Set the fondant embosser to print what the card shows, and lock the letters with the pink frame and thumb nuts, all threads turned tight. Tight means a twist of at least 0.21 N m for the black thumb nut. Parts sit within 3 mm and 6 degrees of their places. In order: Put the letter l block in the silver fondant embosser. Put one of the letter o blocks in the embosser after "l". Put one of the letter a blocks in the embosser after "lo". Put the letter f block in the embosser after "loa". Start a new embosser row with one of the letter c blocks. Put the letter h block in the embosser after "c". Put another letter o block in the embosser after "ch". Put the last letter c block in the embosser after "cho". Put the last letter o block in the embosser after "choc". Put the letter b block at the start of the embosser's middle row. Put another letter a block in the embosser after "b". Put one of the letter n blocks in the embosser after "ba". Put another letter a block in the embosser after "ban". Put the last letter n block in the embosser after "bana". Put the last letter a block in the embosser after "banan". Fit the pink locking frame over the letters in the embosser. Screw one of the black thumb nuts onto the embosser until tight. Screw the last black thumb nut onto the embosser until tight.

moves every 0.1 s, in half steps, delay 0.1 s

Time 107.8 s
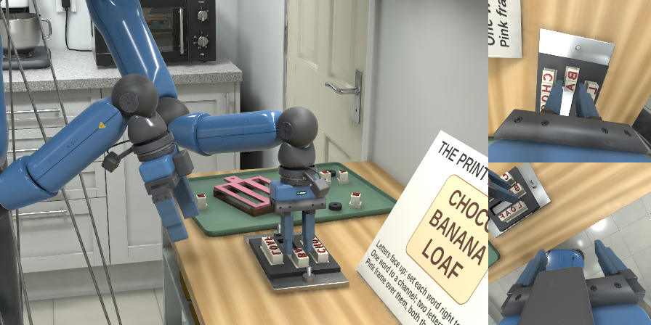C518 R478632566534594495487500401094e392621577 L527656598502600492402500479028e463609651

L527494555502508501500
L541500584502514501500
L552500610504520499500
L558500625504522499500
L561500627504522499500
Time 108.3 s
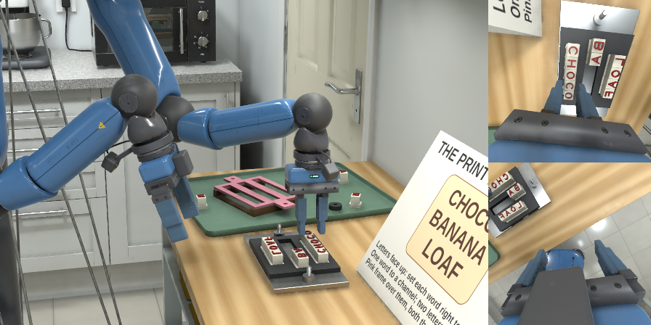C518 R478632565534594495487500401094e392621577 L536654616501600493400501490028e466609658

L561498629506522498500
L561498629506522500500
L563500628506522500500
L563500626504520499500
L559498621504520499500
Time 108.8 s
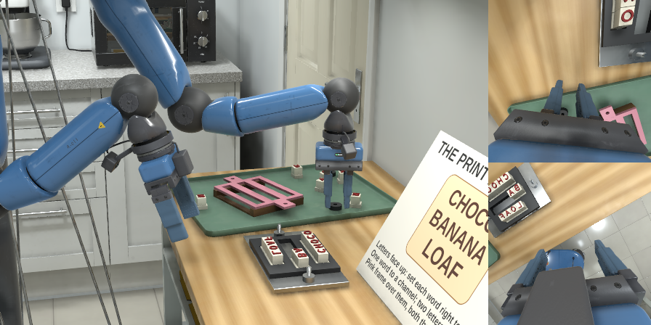C518 R478632565534594495487500401094e392621577 L553654651500600497401500511028e476606669

L552498610504520499500
L539504583504514499500
L525508553504508499500
L513508525
L506502507502502499500
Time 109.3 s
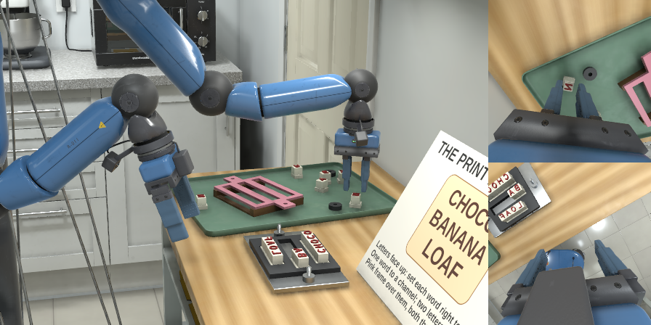C518 R478632566534594495487500401094e392621577 L565655677500600500403500526028e486600678

L500500500
hold
hold
hold
L498510499
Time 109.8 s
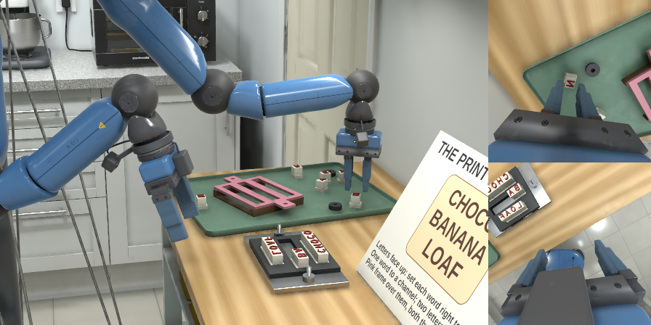C518 R478632566534594495487500401094e392621577 L566656678500600500404500527028e486599679

L498520499
L498524499
L500522500
L500516500
L500506500500500500472
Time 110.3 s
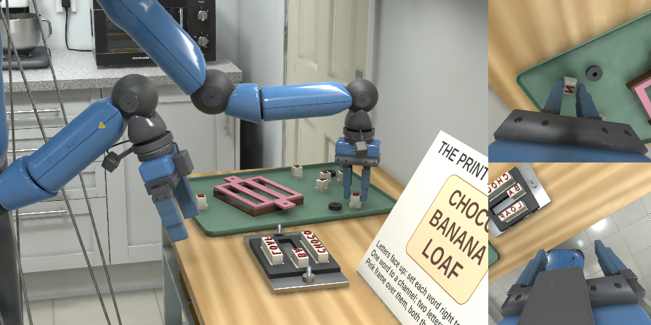C518 R478632566534594495487500401094e392621577 L566661678500600500404500527028e486600678

hold
L500500500
hold
hold
hold
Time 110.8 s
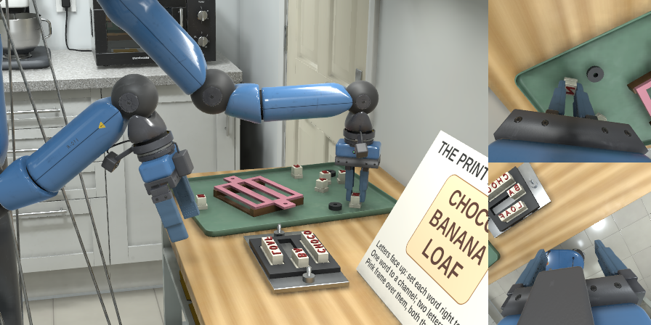C518 R478632566534594495487500401094e392621577 L566662678500600500404500527019e486599678

L500498500
L500490500
L498480501
L498462501
L498448499
L494454487500498500500
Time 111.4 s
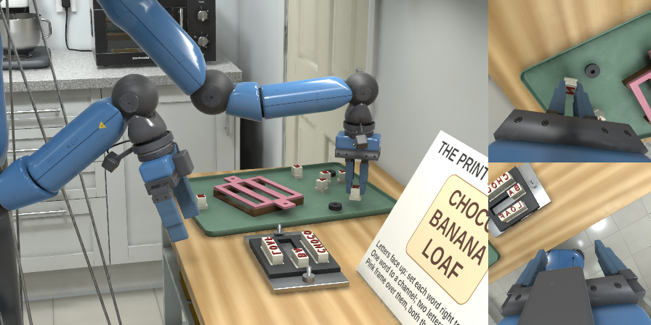C518 R478632566534594495487500401094e392621577 L566655678500600500404500527019e486600678

L486472473500496500500
L471486448500490500500
L458496422498484501500
L447500404498482501500
L442500393500482500500
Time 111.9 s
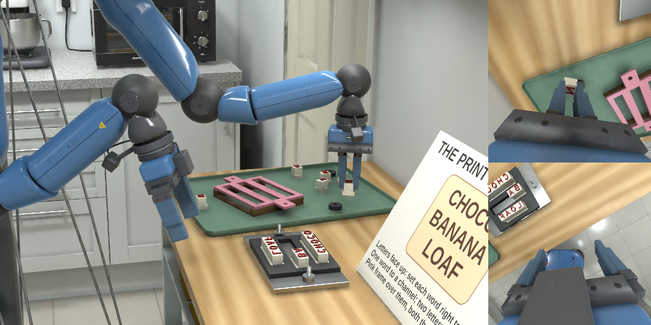C518 R478632566534594495487500401094e392621577 L558650664500600500402500518019e481603674

L441500389500480500500
L441500389501480502500
L441500389499480502500
L440500392498480501500
L440500392500480500500
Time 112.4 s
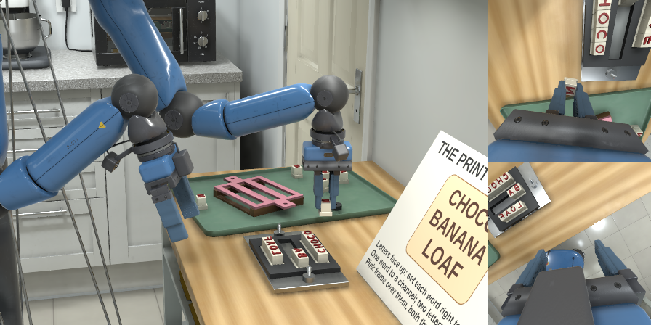C518 R478632566534594495487500401094e392621577 L542650634500600500400500499019e471608663

L442500391500480500500
L446500399498480501500
L453500411498482501500
L466506437498488501500
L479510462498494501500
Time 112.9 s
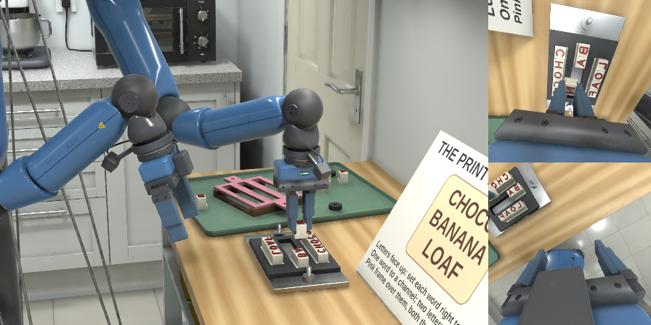C518 R478632565534594495487500401094e392621577 L528650607500600501402500481019e465609653

L491506484
L497502497500498500500
hold
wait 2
L502500499
L502504499
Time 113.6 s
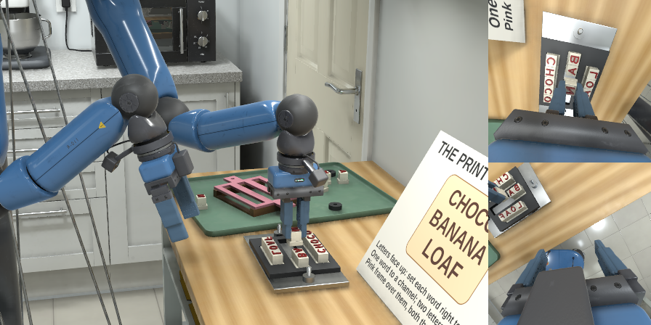C518 R478632566534594495487500401094e392621577 L526652603500600500402500479019e464608651

L500508500
L499510502
L499512502
L500512500
L500510500
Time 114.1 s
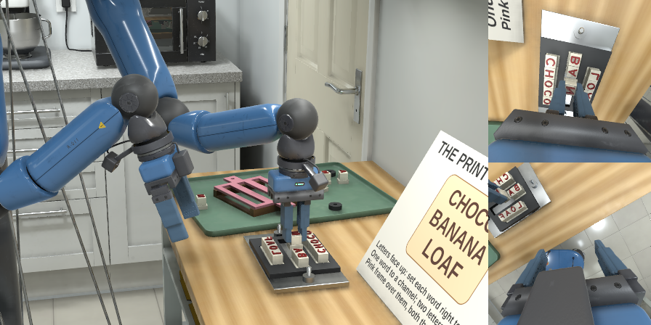C518 R478632566534594495487500401094e392621577 L526654604500600500402500479019e463609651

L500510500
L500512500
L500510500
L500510500
L500510500
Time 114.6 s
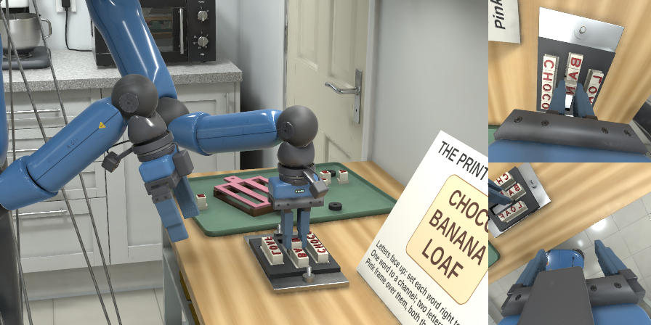C518 R478632566534594495487500401094e392621577 L526657603500600500402500479019e463609652

L500510500
L499506498
L499504498
L500504500500500500510
L500502500500500500509
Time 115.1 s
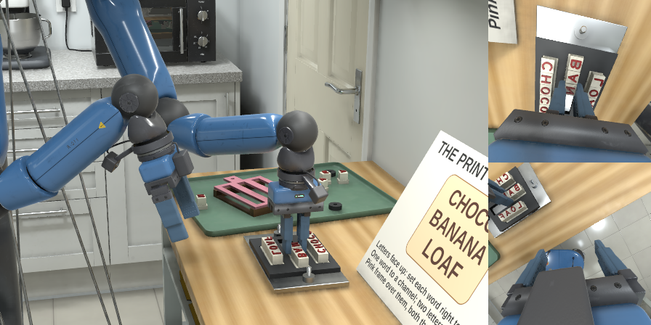C518 R478632566534594495487500401094e392621577 L526659603500600500402500479019e463609652

hold
hold
hold
hold
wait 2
L500490500
